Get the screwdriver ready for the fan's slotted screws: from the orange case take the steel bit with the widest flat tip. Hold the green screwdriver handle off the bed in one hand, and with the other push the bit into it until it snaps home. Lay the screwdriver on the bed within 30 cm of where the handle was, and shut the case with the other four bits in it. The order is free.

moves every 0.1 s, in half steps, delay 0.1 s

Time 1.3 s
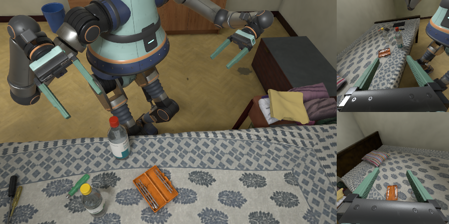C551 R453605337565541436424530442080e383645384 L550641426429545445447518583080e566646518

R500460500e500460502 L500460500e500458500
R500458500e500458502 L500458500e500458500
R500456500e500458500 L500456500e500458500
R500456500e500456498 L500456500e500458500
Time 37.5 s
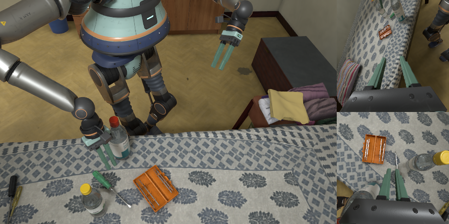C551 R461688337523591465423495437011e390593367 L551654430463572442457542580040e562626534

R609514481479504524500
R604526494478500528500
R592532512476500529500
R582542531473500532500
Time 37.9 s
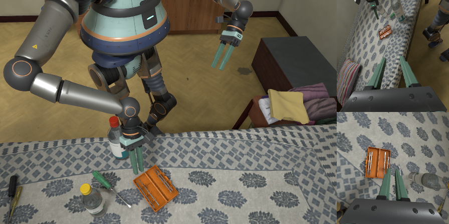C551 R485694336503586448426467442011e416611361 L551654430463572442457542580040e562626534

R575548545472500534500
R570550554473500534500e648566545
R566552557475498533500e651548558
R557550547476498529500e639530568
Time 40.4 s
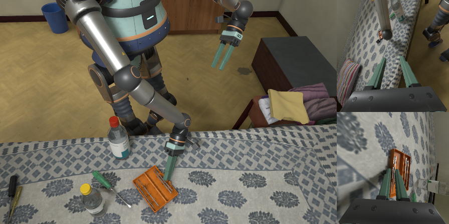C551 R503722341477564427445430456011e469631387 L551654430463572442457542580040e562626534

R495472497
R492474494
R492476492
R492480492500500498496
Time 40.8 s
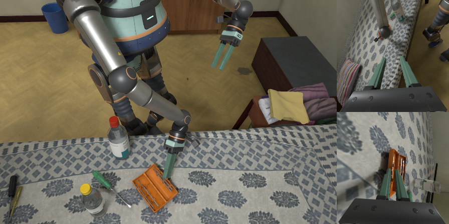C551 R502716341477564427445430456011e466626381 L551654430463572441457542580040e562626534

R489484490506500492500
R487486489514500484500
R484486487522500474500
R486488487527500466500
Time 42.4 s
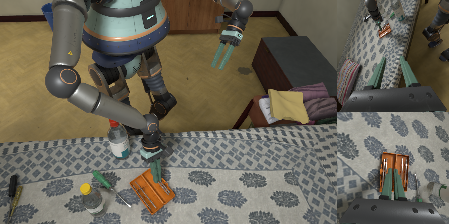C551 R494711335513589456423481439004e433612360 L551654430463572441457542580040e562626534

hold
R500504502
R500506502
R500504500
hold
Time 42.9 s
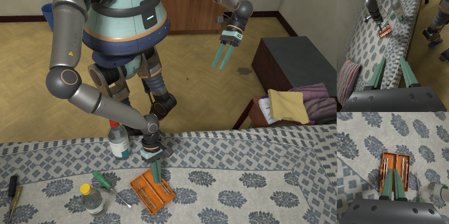C551 R494712335513589456423481439004e433612361 L551654430463572442457542580040e562626534

hold
R500504500
R500506500
hold
hold
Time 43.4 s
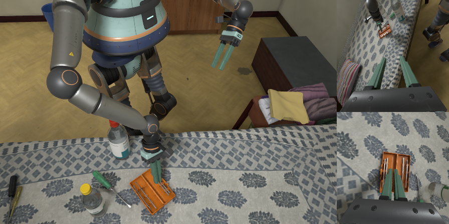C551 R494713335513589456423481439004e434612361 L551654430463572442457542580040e562626534

hold
R500502500
R500506500
hold
hold
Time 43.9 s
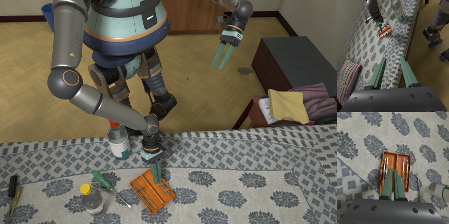C551 R494713335513589456423481439004e434613361 L551654430463572442457542580040e562626534

hold
R504500507489498507505e521502503
R510502514479496514506
R515502519474496519500
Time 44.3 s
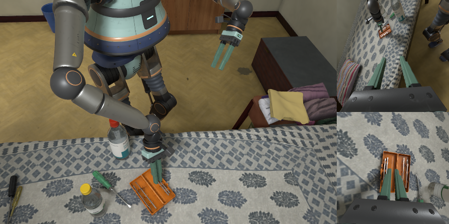C551 R496714336510586450426473439010e438614362 L551654430463572442457542580040e562626534

R513504519471496522500
R514508521471496524500
R515514525473498525500
R515520525474500527500
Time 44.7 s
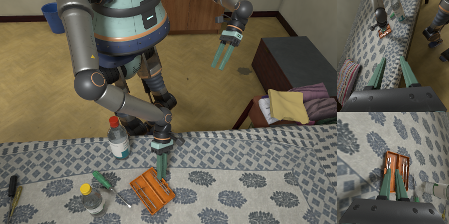C551 R499715341497574433434448446010e451621369 L551654430463572442457542580040e562626534

R514522523476500527500
R511518520481500521500
R508514516486500516500
hold
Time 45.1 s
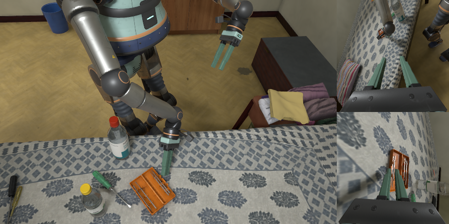C551 R501719345485562423444430455010e464630382 L551654430463572442457542580040e562626534

R501502504499498502500
hold
R500500500500500500500
hold
hold
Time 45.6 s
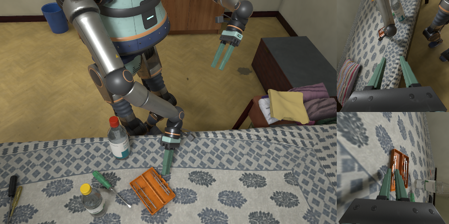C551 R501720345485561422445429455010e464630383 L551654430463572441457542580040e562626534

R500506492
R500510484
R497512482
R496512484
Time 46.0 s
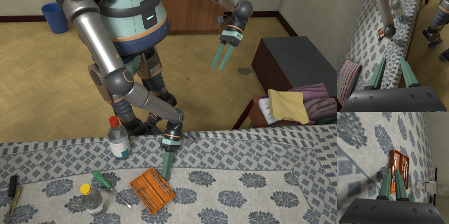C551 R501721343485561422445429455010e464631384 L551654430463572442457542580040e562626534

R497510486
R499508488
R498506490
R496502493
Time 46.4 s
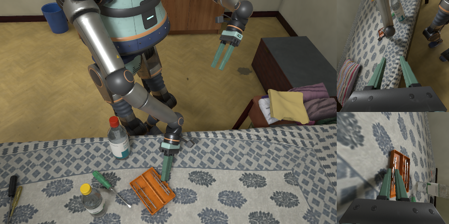C551 R501723340485561422445429455010e464632385 L551654430463572442457542580040e562626534

R497496495
R500490498
R500484500
R500482500
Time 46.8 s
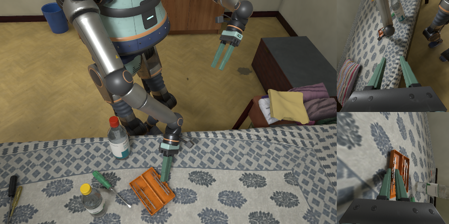C551 R500721340485561422445429455010e463631383 L551654430463572441457542580040e562626534

R498482499
R497480497
R497480497
R495482497
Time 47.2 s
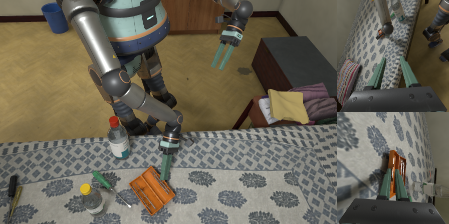C551 R500717339485561422445429455010e462628379 L551654430463572441457542580040e562626534

R493482496
R494482493
R494486493
R495490495
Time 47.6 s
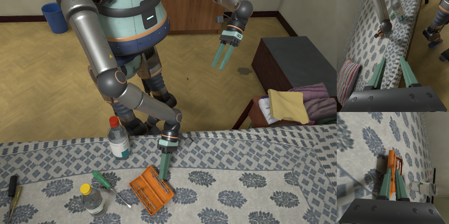C551 R498714338485561422445430455010e460625376 L551654430463572441457542580040e562626534

hold
hold
R500500500
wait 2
R498502500
R498502499
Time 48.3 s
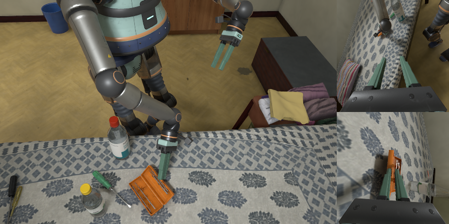C551 R498713338485561422445429455010e459625375 L551654430463572442457542580040e562626534

R497502497
R497502495
hold
hold
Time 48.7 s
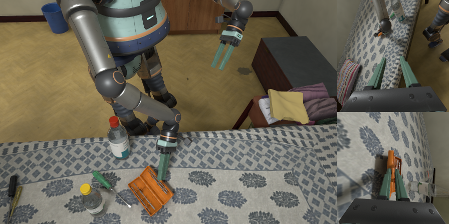C551 R497713337485561422445429455010e459625375 L551654430463572441457542580040e562626534

hold
hold
R498498500500498500500
R494494500500496500500
R493492496
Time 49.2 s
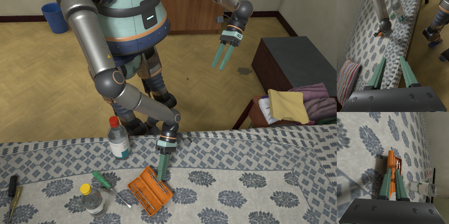C551 R497713337486561422446429455010e458624374 L551654430463572441457542580040e562626534

R492490494503500497500
R492492494506500492500
R492492494510500489500
R492492494513500486500
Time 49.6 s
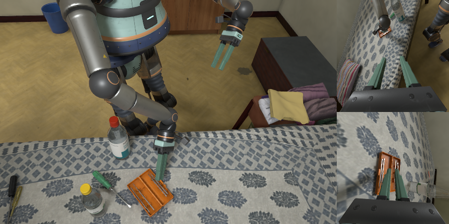C551 R495711336488564424443433452010e453621370 L551654430463572441457542580040e562626534

R492492492514500482500
R491494490516500481500
R492494492516500481500
R492494494513500484500
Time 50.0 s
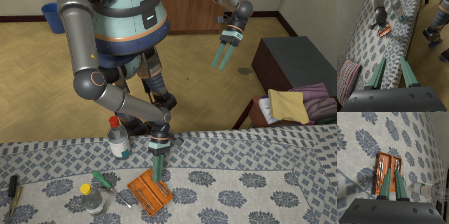C551 R493710334497573432436446445010e444616364 L551654430463572441457542580040e562626534

R495496495510500489500
R497498497507500494500e490488492
hold
hold
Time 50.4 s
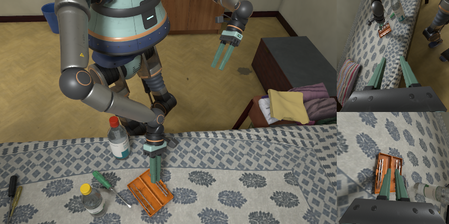C551 R492709333503577437432455442010e440614362 L551654430463572442457542580040e562626534

hold
R505506511495500505500
R512512522490500511500
R516516529487500516500
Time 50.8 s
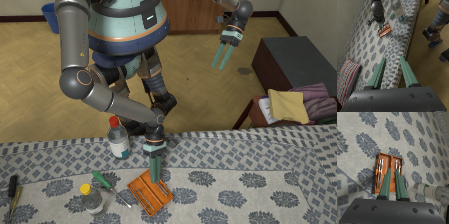C551 R493710335501576435433452443010e444616364 L551654430463572442457542580040e562626534

R517518533484500517500
R517518535484500517500
R517518533486500516500
R515516527487500516500
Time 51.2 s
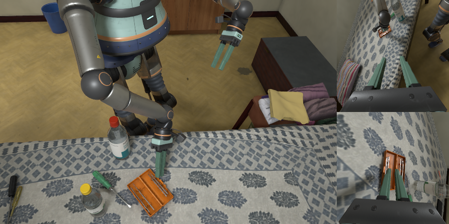C551 R497714342492568427440438449010e456623372 L551654430463572442457542580040e562626534

R512516524489500513500
R507516511492500508500
R501520498497500505500
R501518487
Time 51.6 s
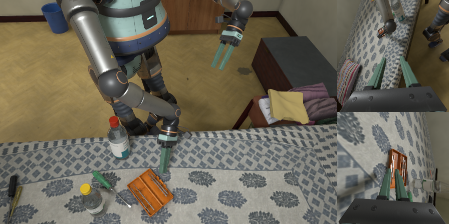C551 R499717345486561422446430454010e461628379 L551654430463572441457542580040e562626534

R498518486
R497514488
R499510490
R500506494
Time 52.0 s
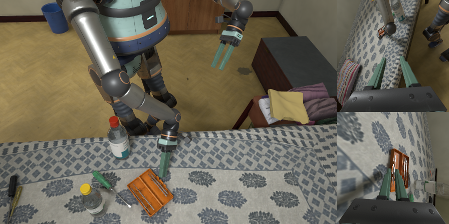C551 R499721342486561422446429454010e462630381 L551654430463572442457542580040e562626534

hold
hold
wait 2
R500504494500498500500
R499508490
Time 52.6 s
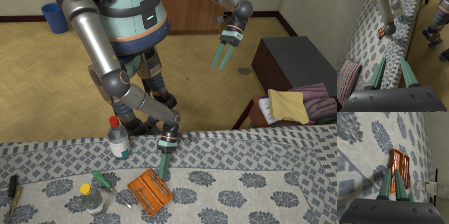C551 R499721342486561422446430454010e462630381 L551654430463572442457542580040e562626534

R499512488
R499510488
R498506492
R499504496
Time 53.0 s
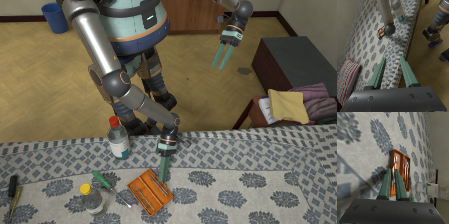C551 R498723339487561422446430454010e462631382 L551654430463572442457542580040e562626534

R499502496
hold
hold
R500500500500500500497
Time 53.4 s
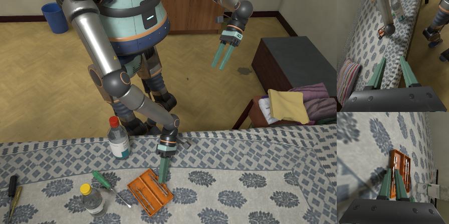C551 R498724339487561422446430454010e462631382 L551654430463572442457542580040e562626534

hold
hold
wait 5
R500496500
R500490500
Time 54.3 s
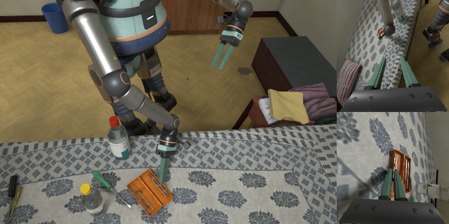C551 R498724339487561422446430454005e462631382 L551654430463572442457542580040e562626534

R500484500
R502482501
R502480500
R500478500
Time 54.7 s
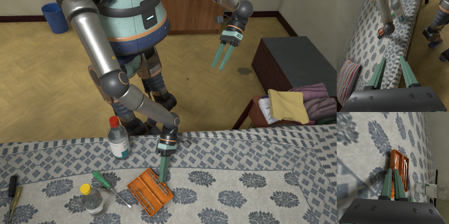C551 R498721339487562422446430453006e461629379 L551654430463572442457542580040e562626534

R500478500
R500482500
R500482500
R500484502
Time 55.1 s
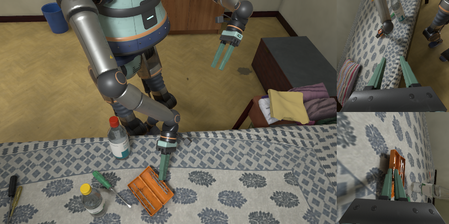C551 R498716339487562422446430453005e460626376 L551654430463572442457542580040e562626534

R500486500
R500490500498500500497
R500494498
R500498500
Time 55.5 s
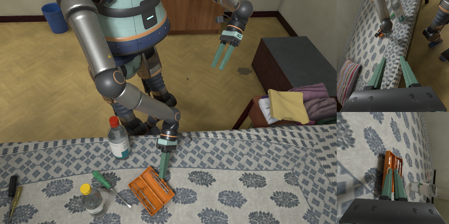C551 R498714339487561422446429454000e459625375 L551654430463572442457542580040e562626534

hold
R500500500
R500500500500500500511
R500504502
R501512506
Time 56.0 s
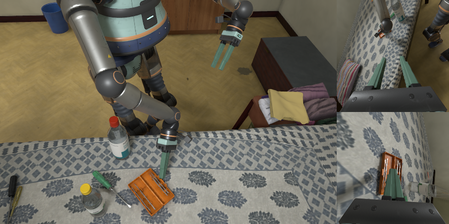C551 R498713339487561422446429454004e459625375 L551654430463572442457542580040e562626534

R502520508
R502522508
R502522510
R502520510
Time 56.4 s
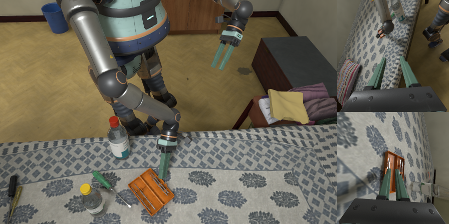C551 R499717340487561422446429454011e461628379 L551654430463572442457542580040e562626534

R502520508e514506515
R503518505e516502514
R502508501e510500508
R499504502502500501500
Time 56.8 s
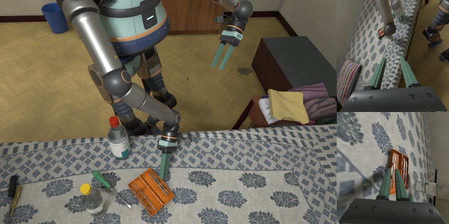C551 R499721342487561422446429454011e464629381 L551654430463572442457542580040e562626534

hold
R500500500
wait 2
R499504496
R500508494500498500500
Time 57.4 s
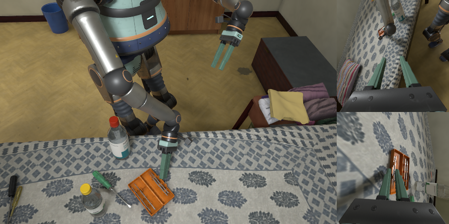C551 R499722342487561422447429453011e464629381 L551654430463572441457542580040e562626534

R500510492
R499508490
R498506490
R499504494
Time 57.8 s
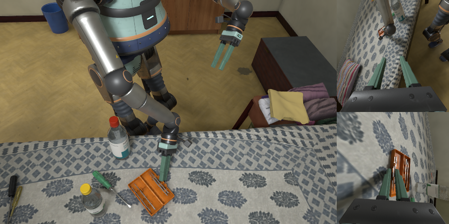C551 R499723340487561422447429453011e463630382 L551654430463572442457542580040e562626534

hold
hold
R500502502500500500497
hold
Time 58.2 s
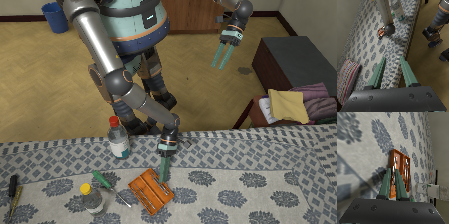C551 R499724339487561422447429453011e464631383 L551654430463572442457542580040e562626534

R500500500
R500500500500500500497
hold
hold
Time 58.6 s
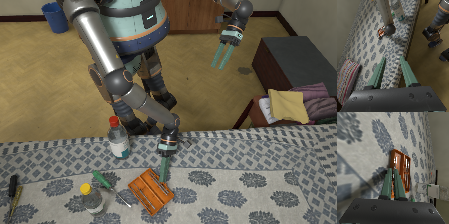C551 R499724339487561422447429453005e464631383 L551654430463572441457542580040e562626534

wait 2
R500498500501500498508
R500496500505500495500
R501494498506500492500
R502492500510500489500
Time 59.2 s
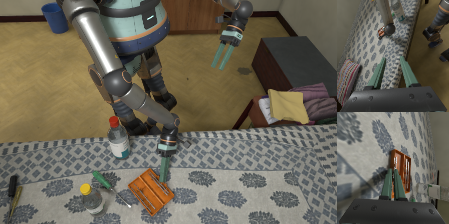C551 R499723340489564424445432451005e462629380 L551654430463572442457542580040e562626534

R502490501513500484500
R500488500514500482500
R502486500516500481500
R502486501516500481500
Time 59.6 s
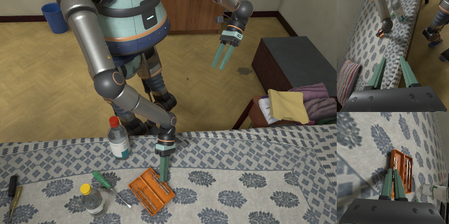C551 R499721340497572430438444445005e455623372 L551654430463572441457542580040e562626534

R502486501518502481500
R500486502517500479500
R502486500517500479500
R502488500520500481500
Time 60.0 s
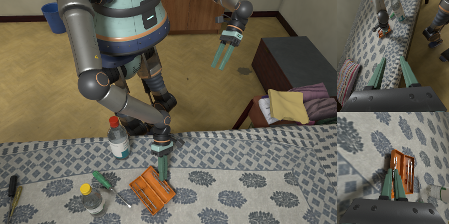C551 R500718340508580440431462439005e446618365 L551654430463572441457542580040e562626534

R502486500520500481500
R500486500517500479500
R498488499517500479500
R498488499517500479500e460480488
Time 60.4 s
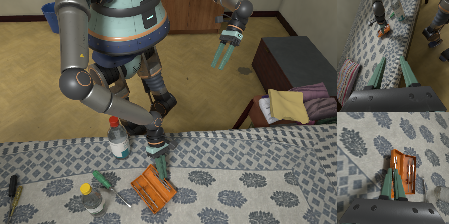C551 R500715340521585452426481435005e436614362 L551654430463572441457542580040e562626534

R497488497517500479500e462480489
R497490495517500479500
R495492495519500479500
R492492494520500481500
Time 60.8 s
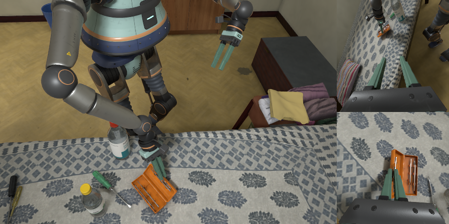C551 R499713339535586464425503434005e427610360 L551654430463572442457542580040e562626534

R490492492518500481500
R492492492518500481500
R492492494518500481500
R492494492516500481500
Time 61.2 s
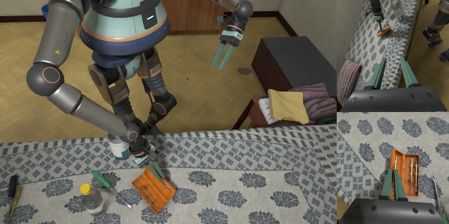C551 R497711338548584476427523435005e421608360 L551654430463572441457542580040e562626534

R492496492514500482500
R492496492514500484500
R492496492514500484500
R494496491514502484500
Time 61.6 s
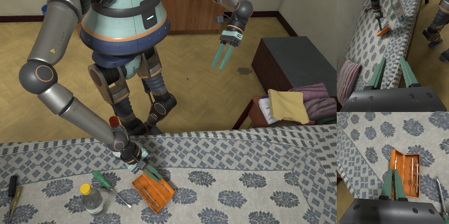C551 R495710336559579486432540439005e419606359 L551654430463572441457542580040e562626534

R494496493514502484500
R494498493513500486500
R495498495512500489500
R495498495508500490500
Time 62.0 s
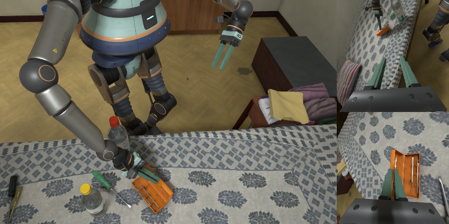C551 R494710335568573493437553444005e421606359 L551654430463572442457542580040e562626534

R497500497505500495500
hold
R500500500
hold
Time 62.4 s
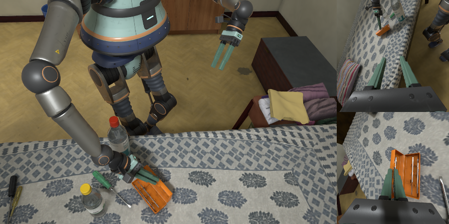C551 R493709334570571496439557446005e421606359 L551654430463572442457542580040e562626534

hold
R498500499499500502509
R498500499495500505500
R495500497490500511500
R493498496489500513500
